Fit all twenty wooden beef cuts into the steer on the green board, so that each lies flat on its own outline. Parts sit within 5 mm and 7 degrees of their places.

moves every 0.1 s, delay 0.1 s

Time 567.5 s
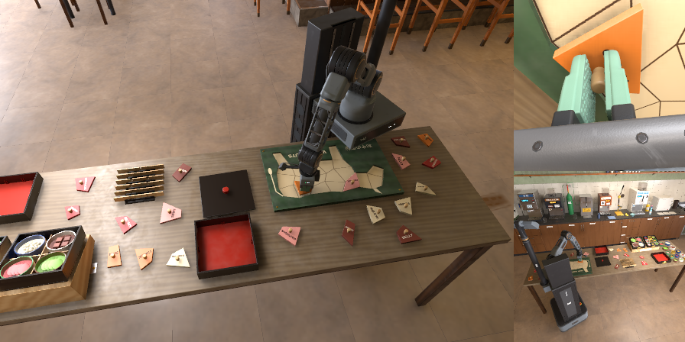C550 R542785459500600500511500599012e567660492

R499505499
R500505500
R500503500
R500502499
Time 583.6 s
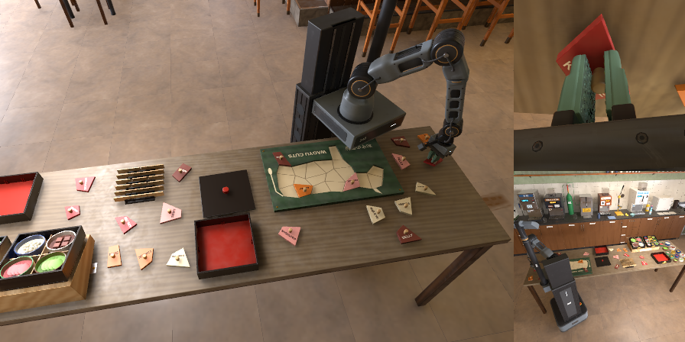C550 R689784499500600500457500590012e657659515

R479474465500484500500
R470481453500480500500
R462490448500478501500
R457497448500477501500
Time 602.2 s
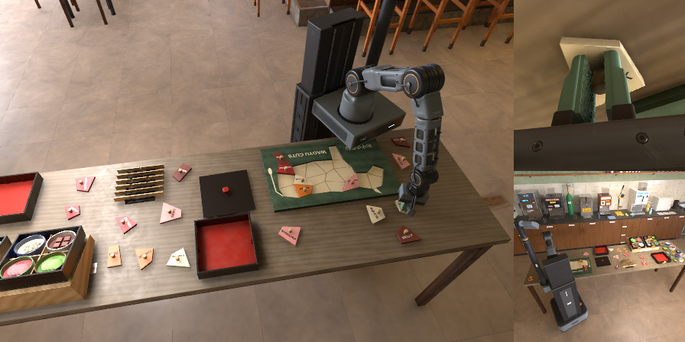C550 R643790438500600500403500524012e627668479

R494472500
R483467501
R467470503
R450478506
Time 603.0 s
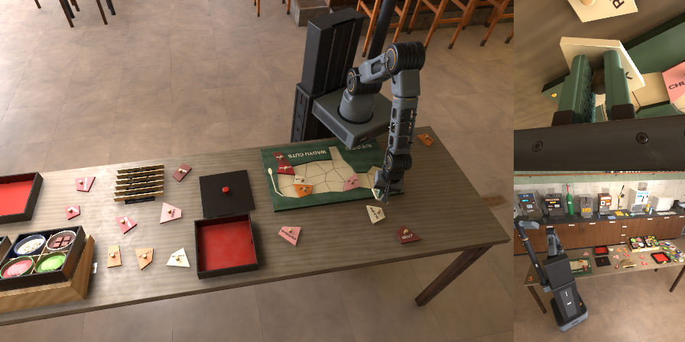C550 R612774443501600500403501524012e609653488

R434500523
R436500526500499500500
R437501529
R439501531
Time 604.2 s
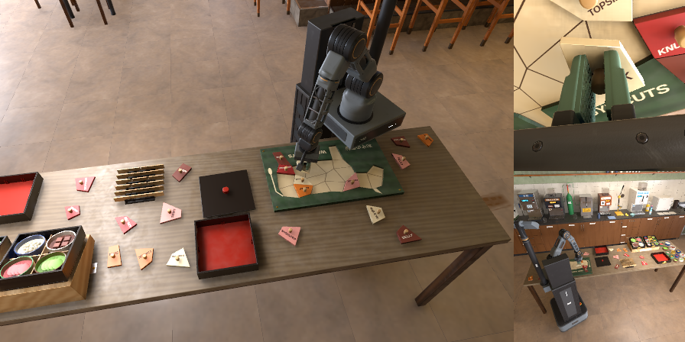C550 R543779484500600500402500521012e567650506

R497515503
R499507500
hold
hold
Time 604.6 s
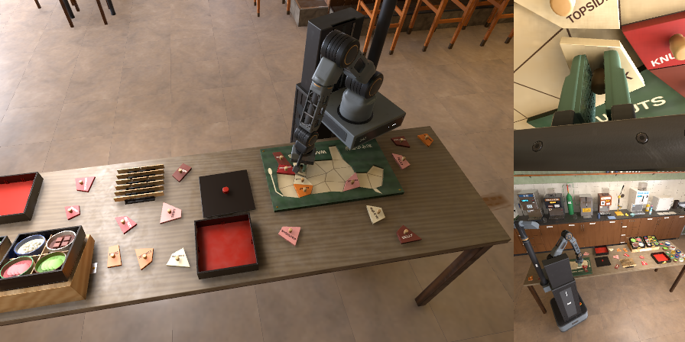C550 R541784485500600500402500521012e562654504

R500501500
R500502500500497501500
R500504499500495501500
R500505499
R499505499
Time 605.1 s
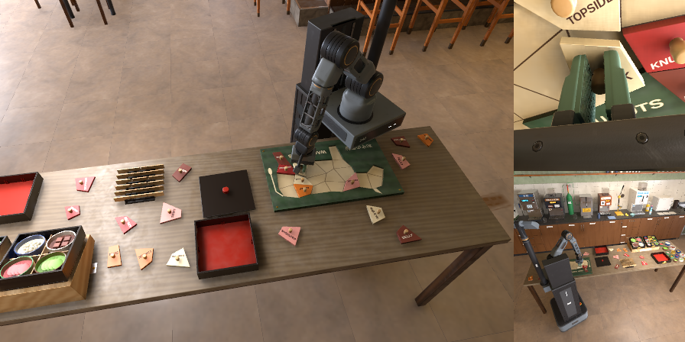C550 R541785485499600500402500518012e562655503

R500505500
R500505500
R499505500
R497504501
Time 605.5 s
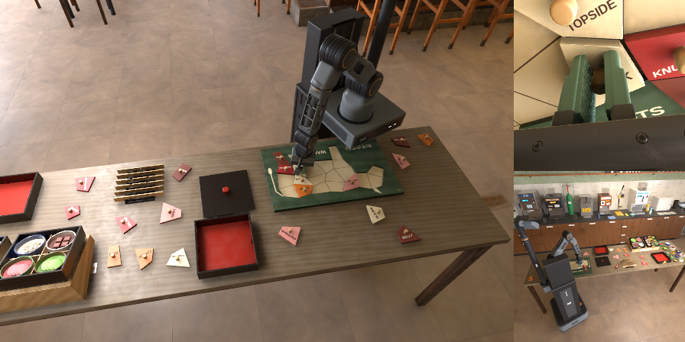C550 R541787485500600500401500517012e561657502

hold
hold
R500500500
hold
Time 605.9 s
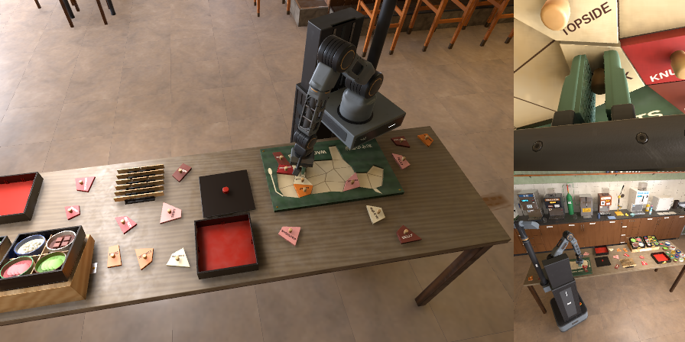C550 R540788485499600500401499517012e560657502

hold
hold
R500499500500500500510
R500499500500500500509
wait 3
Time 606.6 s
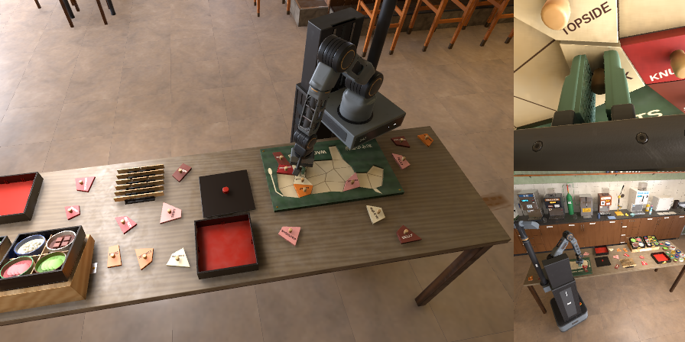C550 R540788485499600500401500517012e560657502

hold
R500499500500500500511
R500490499
R503480498
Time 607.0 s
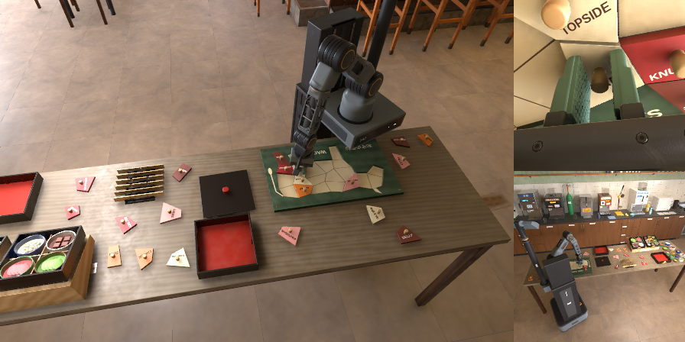C550 R540787485500600500401500517021e560657502

R512477491500502500500
R524481481500504500500
R538488470500506500500
R549493462500509500500
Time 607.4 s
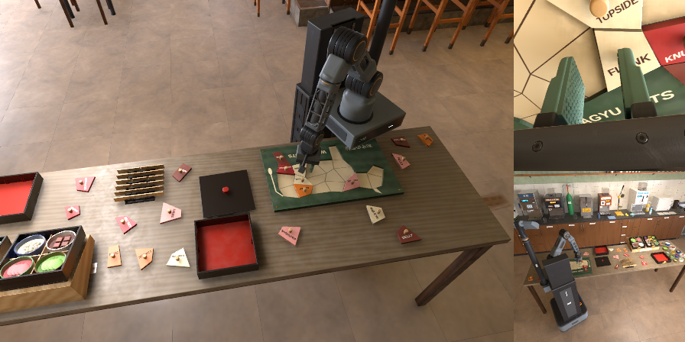C550 R547779479499600500402499521032e568651504

R554497458500512500500
R555499457500514500500
R555500457500516500500
R555500457499518499500
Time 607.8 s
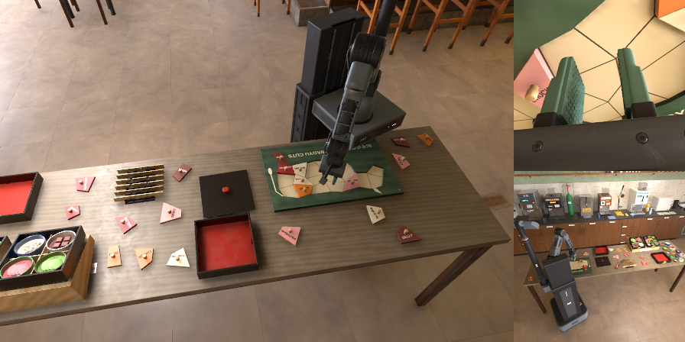C550 R570777462499600500408499538032e582650495

R556501456499520499500
R556501456500520499500
R555501456500520499500
R555500456499520500500
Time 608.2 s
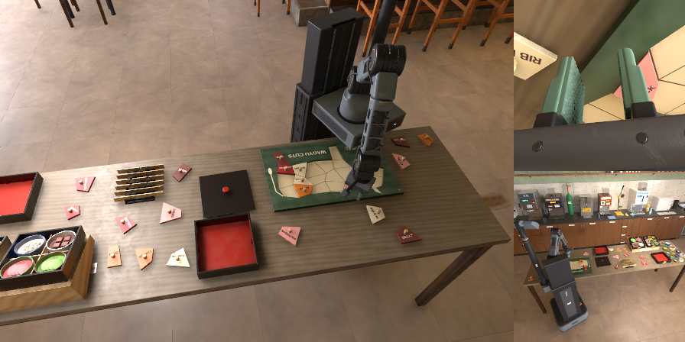C550 R593777443499600501422499562032e596654486

R555500456499520500500
R556501456499519499500
R555502457500517499500
R552503459500514499500
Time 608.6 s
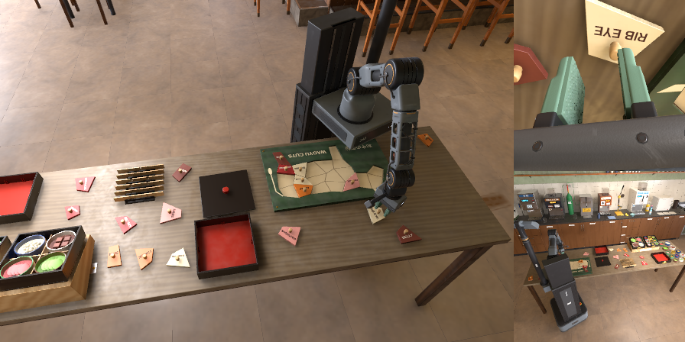C550 R616777425499600500442499582032e609661479

R545506464499511499500
R535510471499509500500
R522513481500506500500
R511514490500504499500
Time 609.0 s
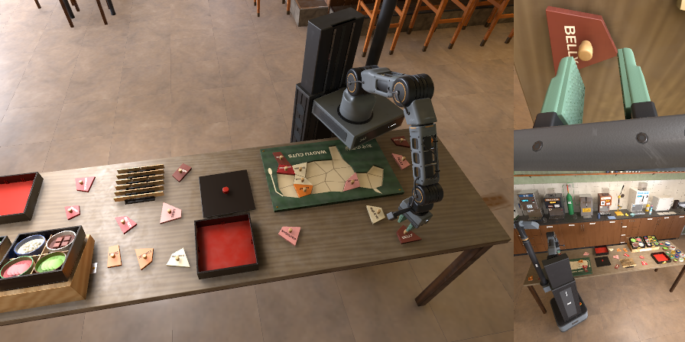C550 R634780411499600500456499590032e619673473

R504509496
hold
hold
hold
R497507499
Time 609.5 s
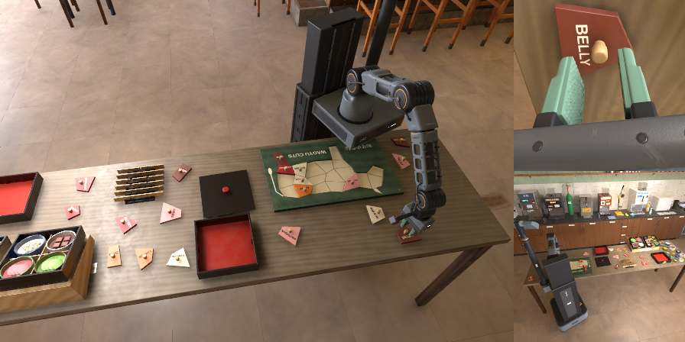C550 R636783409500600500458500591032e620677471

R495514499500500500490
R495516499
R497514499
R498511500
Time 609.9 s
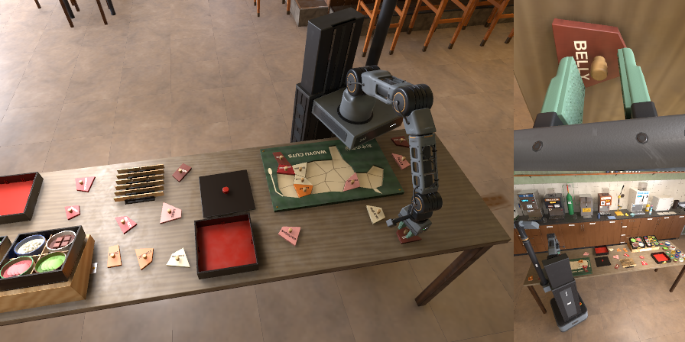C550 R634788409500600500458500591032e620680470

R499507500499500500474
R500503500
hold
hold
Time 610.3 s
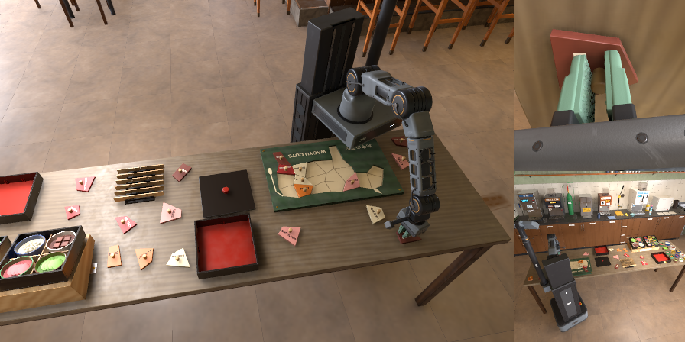C550 R634790409500600499458501591013e620682469

R500501501
R500491501
R498479502500498500500
R492469506500493500500
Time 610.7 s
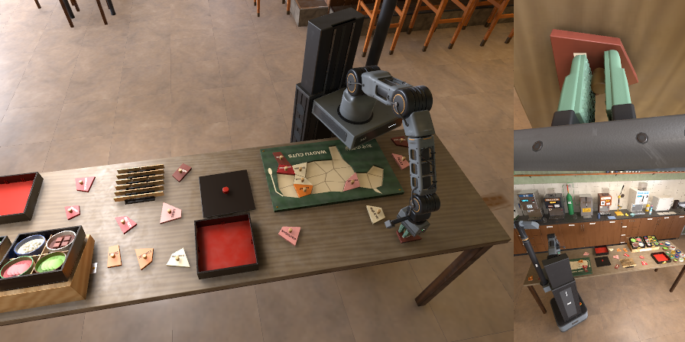C550 R634788409500600499457501590012e619681469

R483467513501488500500
R471473522501481500500
R462481529500475500500
R457489533500472500500
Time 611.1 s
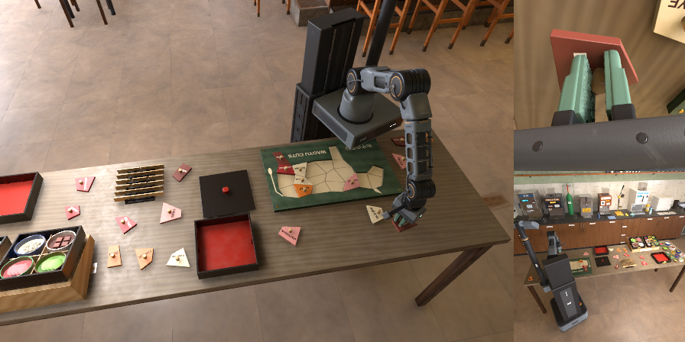C550 R625776416500600500439501579012e615669475

R456494533501470501500
R456498533501470501500
R456499534500470500500
R456499534500470500500
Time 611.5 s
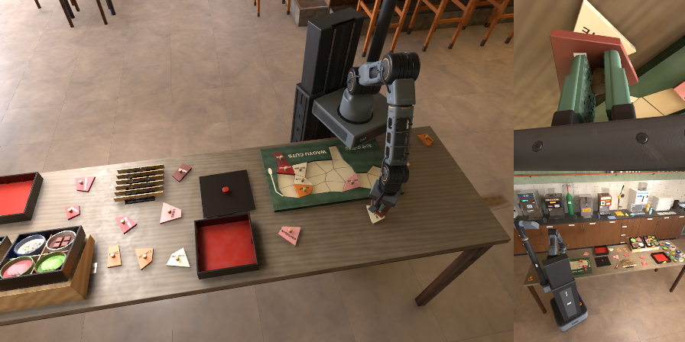C550 R606774430500600500411500546012e606658482

R456499533500470500500
R456499533501470501500
R456499534501470501500
R456499534500470500500
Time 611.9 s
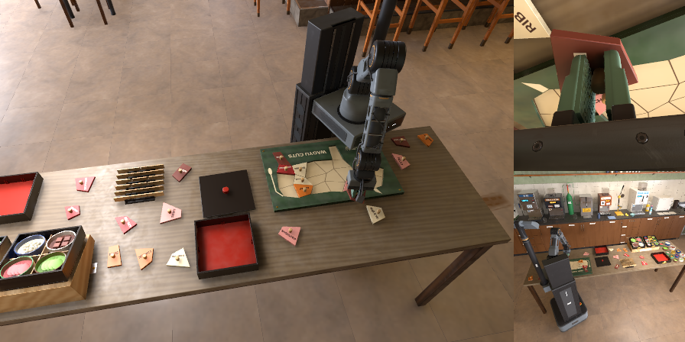C550 R587773445500600500400500504012e596652488

R456499533500470500500
R456499533500471500500
R456499533500470501500
R456499533500470501500
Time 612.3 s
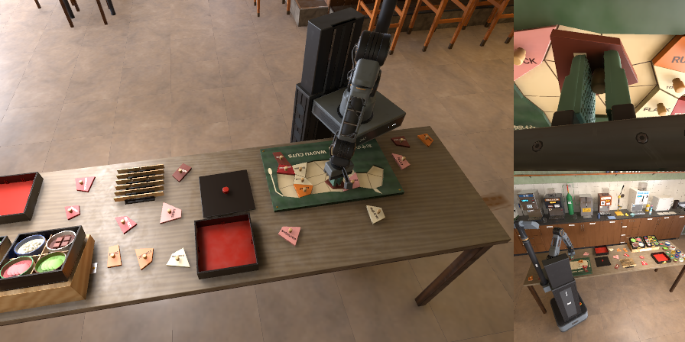C550 R569773459501600499408500461012e586649495

R457499533501470500500
R460499530501472500500
R465500526500476501500
R474500519500483501500
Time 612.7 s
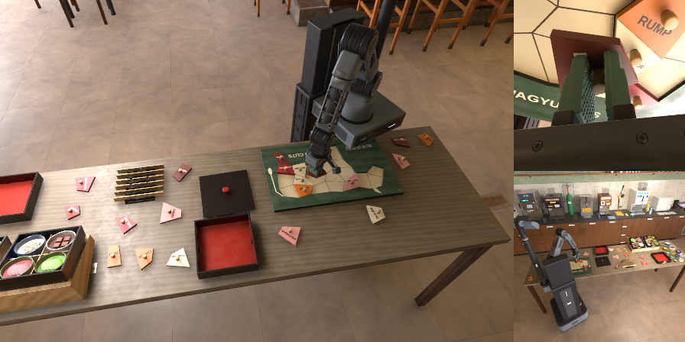C550 R552772473501600500432500427012e576647503

R482500512500489500500
R491500505
R497500502501498500500
hold
